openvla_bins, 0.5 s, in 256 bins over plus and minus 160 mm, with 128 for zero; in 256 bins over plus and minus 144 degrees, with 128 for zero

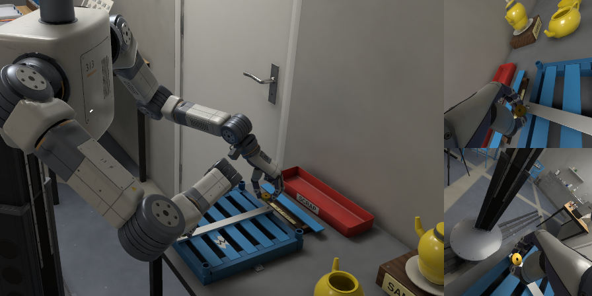R -101 218 1347, -4 89 46, -84 -28 46, 19, tips 15 29 124, 24 63 125, 6 64 125, -10 43 56, -22 41 51. L 130 141 1516, -4 88 47, -97 -15 20, 19, tips 17 -30 124, 23 -65 125, 6 -63 124, -10 -43 56, -22 -42 51. Base. Camera 1663, 5 -88 -47

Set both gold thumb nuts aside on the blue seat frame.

145 153 109 127 144 136 10 128 128 128 128 128 128 128 128 128 128 128 128 128 128 128 110 123 158 127 156 142 10 127 128 128 128 128 128 128 128 128 128 128 128 128 128 128 128 128 128
